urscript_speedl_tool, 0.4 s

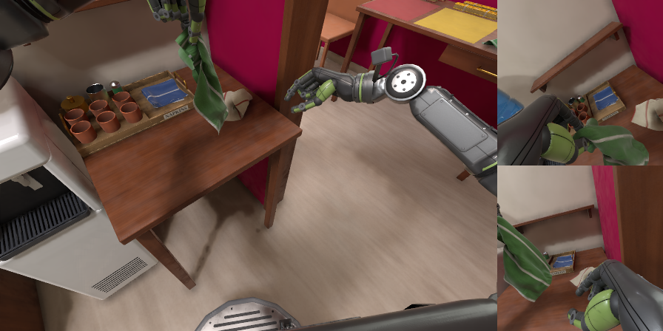R 105 346 460, -79 59 -16, -31 -17 94, 11, tips 15 28 124, 15 65 126, 7 44 74, -10 40 66, -22 39 60. L -109 191 454, -7 99 12, 67 14 -73, 0, tips 14 -38 124, 18 -52 125, 7 -45 63, -10 -43 56, -22 -42 51. Base. Head -8 52. Camera 535, 0 79 61, 100 0 0

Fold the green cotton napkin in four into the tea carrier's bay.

speedl(in_tool([0.000, 0.000, 0.000, 0.00, 0.00, 0.00]), a=5) # right
rq_move(225) # right
set_thumb([0.000, 0.000, 0.000]) # right
set_index([0.000, 0.000, 0.000]) # right
set_middle([0.000, 0.000, 0.000]) # right
set_ring([0.000, 0.000, 0.000]) # right
set_little([0.000, 0.000, 0.000]) # right
speedl(in_tool([0.000, 0.003, -0.004, 0.06, 0.06, -0.68]), a=5) # left
rq_move(255) # left
set_thumb([0.000, 0.000, 0.000]) # left
set_index([0.000, 0.000, 0.000]) # left
set_middle([0.000, 0.000, 0.000]) # left
set_ring([0.000, 0.000, 0.000]) # left
set_little([0.000, 0.000, 0.000]) # left
set_base([0.000, 0.000, 0.000])
set_head([0.00, 0.00])
